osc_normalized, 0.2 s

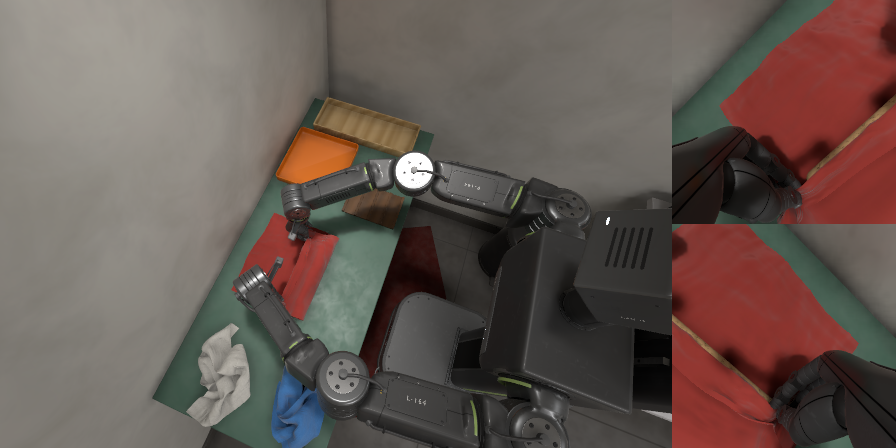R 596 -87 842, -58 0 -81, 81 0 -58, 0, tips 12 46 99, 19 48 105, 2 49 105, -11 42 102, -24 43 92. L 600 112 842, -58 0 -82, -82 0 58, 0, tips 14 -35 104, 19 -44 106, 3 -38 103, -11 -38 103, -23 -40 92. Base. Camera 383 213 1783, 15 -36 -92, -93 -36 -1

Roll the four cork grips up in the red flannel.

[0.032, -0.002, -0.034, -0.008, -0.024, 0.000, 1.00, 0.000, 0.000, 0.000, 0.000, 0.000, 0.000, 0.000, 0.000, 0.000, 0.000, 0.000, 0.000, 0.000, 0.000, 0.000, 0.029, 0.001, -0.036, 0.000, -0.015, 0.000, 0.99, 0.000, 0.000, 0.000, 0.000, 0.000, 0.000, 0.000, 0.000, 0.000, 0.000, 0.000, 0.000, 0.000, 0.000, 0.000, 0.000, 0.000, 0.000]
